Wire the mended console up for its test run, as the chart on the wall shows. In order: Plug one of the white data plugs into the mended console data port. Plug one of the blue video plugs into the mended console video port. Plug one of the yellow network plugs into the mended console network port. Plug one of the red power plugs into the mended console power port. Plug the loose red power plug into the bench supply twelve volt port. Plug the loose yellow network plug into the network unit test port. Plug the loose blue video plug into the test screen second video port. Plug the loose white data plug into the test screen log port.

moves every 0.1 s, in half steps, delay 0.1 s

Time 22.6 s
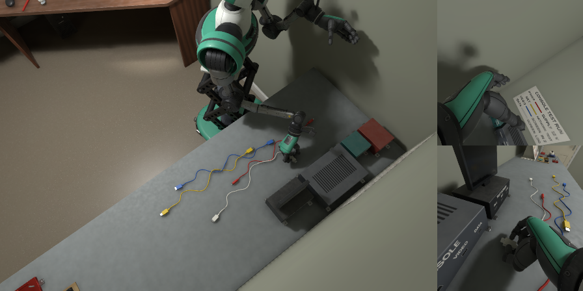C567 R569862379530588462419503441006t519532607i518560609m506545563r490543556l478542551e498827446 L613756470521512403403490478096t515512623i521394624m504394625r487393622l472396602e553820551

Rt499502498i501494497
hold
hold
Rl500500501
hold
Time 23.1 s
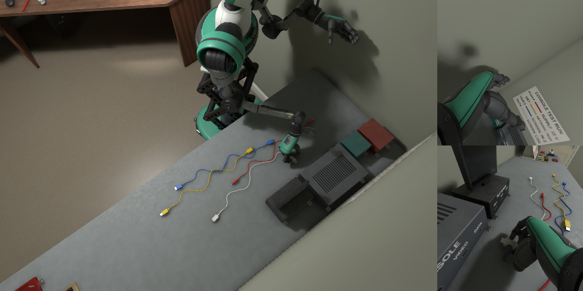C567 R569862379530588463419503441006t518532607i518560609m506545563r490543556l478542551e498827446 L613756470521512403403490478096t515512623i521394624m504394625r487393622l472396602e553820551

hold
R509498485500494500500e500496476
R520496465502488500500e499494452
R525496456502486498500i501493496e500490440
R523498457502488498500e500488444
R520496465t500504498e505486450
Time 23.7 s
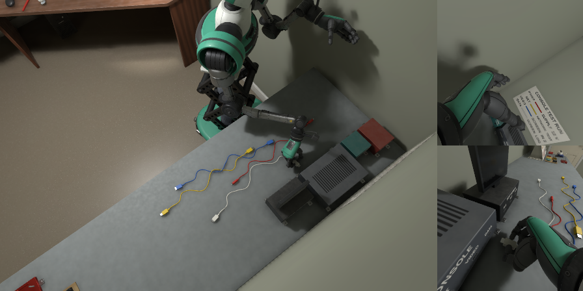C567 R574861371534588466424504435006t518532607i518560609m506545563r490543556l478542552e498825435 L613756470521512403403490478096t515512623i521394624m504394625r487393622l472396602e553820551

R518498473500496500500t500505497i502492495l500500499e510490467
R511498487t499502499i501494497e509494485
Rt499502498
R500498500l501500500
R500500500
